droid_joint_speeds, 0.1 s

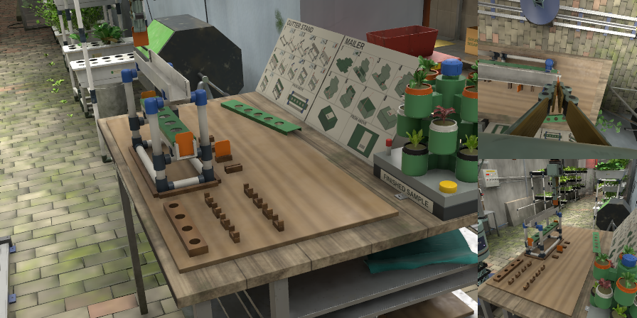R joints -24 29 86 0 65 24, 754 326 373, 0 0 -100, 0 100 0, 3. Torso joints 153. Base. Camera 476 -1287 628, 29 87 -39, 93 -35 -7

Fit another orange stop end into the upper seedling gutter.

[0.00, 0.01, 0.03, 0.00, -0.04, 0.00, 1.00, 0.000, 0.000, 0.000, 0.00]
